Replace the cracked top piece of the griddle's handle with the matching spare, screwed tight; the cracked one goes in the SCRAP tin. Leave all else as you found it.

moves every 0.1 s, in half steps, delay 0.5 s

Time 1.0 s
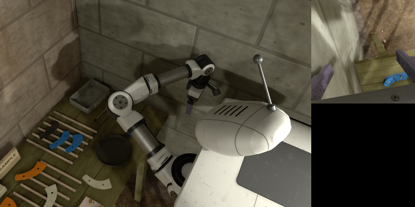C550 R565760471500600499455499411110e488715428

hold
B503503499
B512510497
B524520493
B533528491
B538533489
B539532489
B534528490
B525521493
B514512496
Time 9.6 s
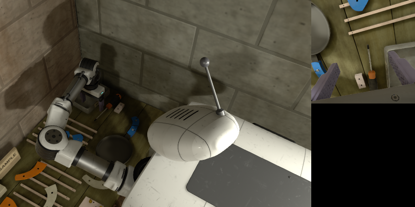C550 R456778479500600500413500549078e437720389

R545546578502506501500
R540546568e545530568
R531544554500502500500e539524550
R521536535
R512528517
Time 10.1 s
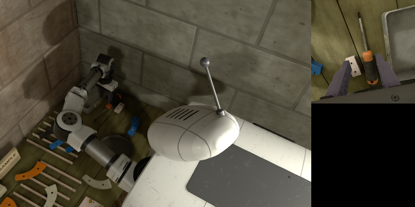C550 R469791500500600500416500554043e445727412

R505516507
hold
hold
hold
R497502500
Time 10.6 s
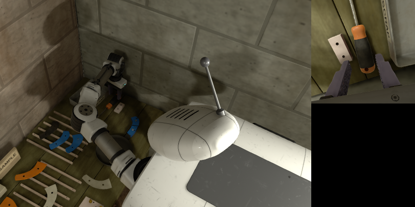C550 R477802515500600499417500556043e456735428

R496506502
R496510502
R497510500
R496510502
R496512502
R496512502500502500500
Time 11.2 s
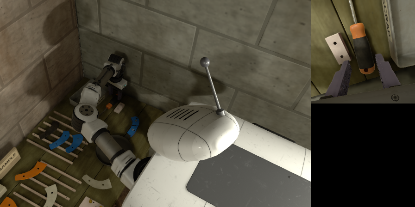C550 R477804515500600499417500556043e456737429

R496512502
R496510502
R499510502
R499510502
R500510500
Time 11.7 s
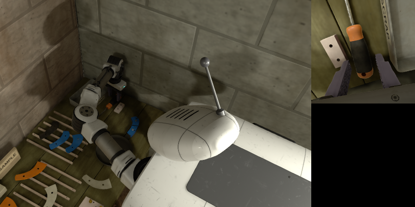C550 R476807516500600499417500556043e456738429

R500510500
R500512500
R499500502
hold
hold
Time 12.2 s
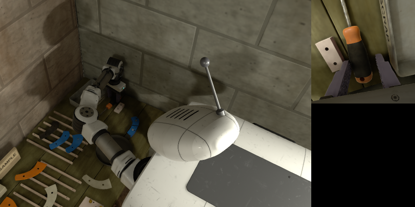C550 R475810516500600500418500557043e456740429

hold
hold
hold
R500500500
R500506500
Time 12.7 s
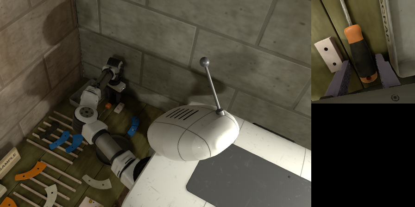C550 R476810516500600499418500557043e456741429

R499510502
R500512503
R500510503
R500510503
R497510503
R499510502
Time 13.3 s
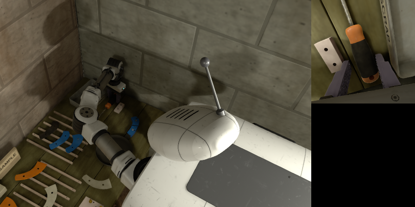C550 R476811516500600500418500557043e456741429

R500510500
R500510500
R500510500
R500500500
hold
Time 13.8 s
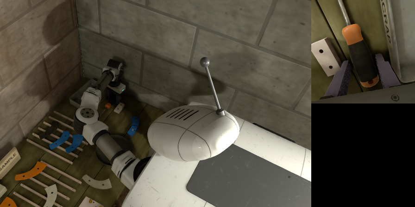C550 R475814517500600499418500557043e457743430

hold
hold
hold
hold
R500498500500492500500
